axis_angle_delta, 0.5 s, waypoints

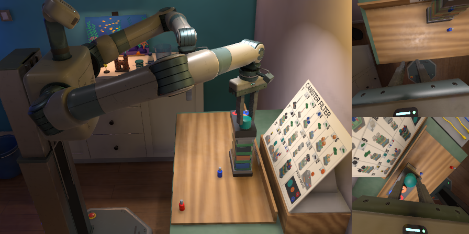R 711 -88 1073, -1 1 -100, -88 -47 0, 41. L 505 159 1050, 0 0 -100, 3 -100 0, 37. Base. Camera 513 -1119 1720, -5 85 -52, 100 2 -5

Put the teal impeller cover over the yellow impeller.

right position: 0.0 0.1 -0.2; rotation: 0.00 0.00 -1.00 61.2; gripper: 3.9
left position: 0.0 0.0 0.0
base: 0.0 0.0 0.0
